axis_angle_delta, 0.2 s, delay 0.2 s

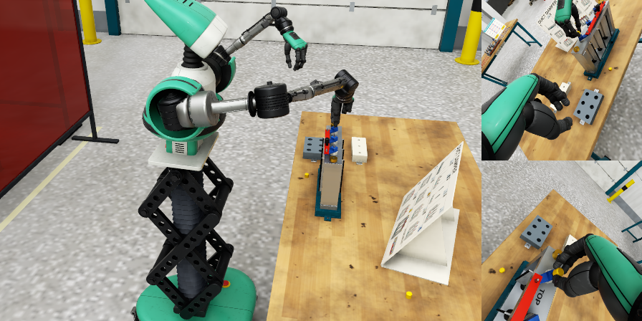R 501 139 254, -1 1 -100, -2 100 1, 7, tips 15 35 124, 24 57 125, 6 57 125, -10 43 56, -22 42 51. L 316 429 357, 0 -1 -100, -82 58 0, 18, tips 15 -30 124, 24 -63 125, 6 -63 125, -10 -40 66, -21 -39 59. Base. Camera 467 -1554 1012, -16 86 -49, 98 18 0

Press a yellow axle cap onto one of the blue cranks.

right position: 0.0 0.0 -0.6; gripper: 0.0; thumb: 0.0 1.1 -0.4; index: -0.1 -0.6 -0.2; middle: 0.0 -0.6 -0.3; ring: 0.0 -0.1 0.0; little: 0.1 -0.1 0.1
left position: 0.0 0.0 0.0; gripper: 1.8; thumb: 0.0 0.0 0.0; index: 0.0 0.0 0.0; ring: 0.0 0.0 0.1; little: 0.0 0.0 0.0
base: 0.0 0.0 0.0
